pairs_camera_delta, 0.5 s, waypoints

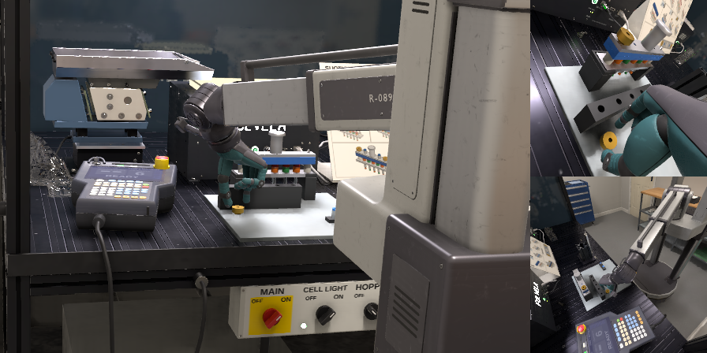R -55 45 1797, -6 97 23, 70 -12 71, 17, tips 15 22 122, 15 73 123, 6 36 87, -9 31 78, -18 32 70. Base. Camera 509, 6 -97 -23

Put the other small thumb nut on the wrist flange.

position x=-1 y=+15 z=+3 rotation rx=+0.0 ry=+0.0 rz=+0.1 grip=-1 thumb thumb_x=+0 thumb_y=+1 thumb_z=+0 index index_x=+0 index_y=+0 index_z=+0 middle middle_x=+0 middle_y=+0 middle_z=+0 ring ring_x=+0 ring_y=+0 ring_z=-1 little little_x=+0 little_y=+0 little_z=+1
